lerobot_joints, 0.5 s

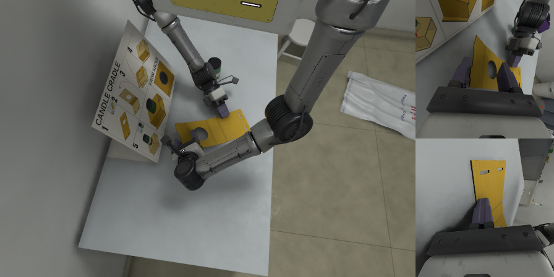R joints -36 9 -46 71 23 18 49, 6 31 15, 54 62 -56, 37 42 83, 0. L joints 16 1 -63 59 75 -90 90, 180 -73 86, -83 -31 -46, -51 76 41, 55. Torso joints 624. Base. Camera 546 72 955, -41 -8 -91, -23 97 2
{"right_j1.pos": -35.7, "right_j2.pos": 8.7, "right_j3.pos": -46.4, "right_j4.pos": 71.4, "right_j5.pos": 22.9, "right_j6.pos": 17.6, "right_j7.pos": 49.2, "right_grip.pos": 0, "left_j1.pos": 15.5, "left_j2.pos": 1.1, "left_j3.pos": -63.1, "left_j4.pos": 59.3, "left_j5.pos": 75.0, "left_j6.pos": -90.4, "left_j7.pos": 90.3, "left_grip.pos": 58, "t1.pos": 623.6, "forward.pos": 0.0, "left.pos": 0.0, "turn_left.pos": 0.0}

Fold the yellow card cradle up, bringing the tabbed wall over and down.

{"right_j1.pos": -35.6, "right_j2.pos": 8.3, "right_j3.pos": -45.5, "right_j4.pos": 70.6, "right_j5.pos": 23.1, "right_j6.pos": 17.2, "right_j7.pos": 48.8, "right_grip.pos": 0, "left_j1.pos": 10.4, "left_j2.pos": 6.1, "left_j3.pos": -53.9, "left_j4.pos": 62.2, "left_j5.pos": 89.4, "left_j6.pos": -98.0, "left_j7.pos": 88.1, "left_grip.pos": 17, "t1.pos": 622.8, "forward.pos": -0.1, "left.pos": 0.0, "turn_left.pos": 0.0}
